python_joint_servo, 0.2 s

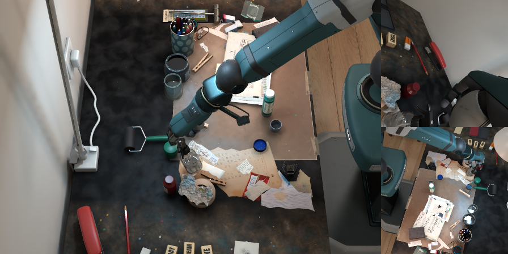R joints -16 15 111 14 -16, 589 161 143, 11 -14 -98, 88 48 3, 21, tips 15 22 125, 15 72 126, 6 44 75. Torso joints 483. Camera 537 871 1384, 2 -51 -86, -100 -1 -2
arm.servo_j([-0.285, 0.255, 1.946, 0.241, -0.272])
arm.gripper.move(0.021)
arm.move_thumb(0.015, 0.022, 0.125)
arm.move_index(0.015, 0.072, 0.126)
arm.move_middle(0.006, 0.044, 0.075)
torso.move(0.483)

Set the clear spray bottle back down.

arm.servo_j([-0.262, 0.298, 1.851, 0.377, -0.155])
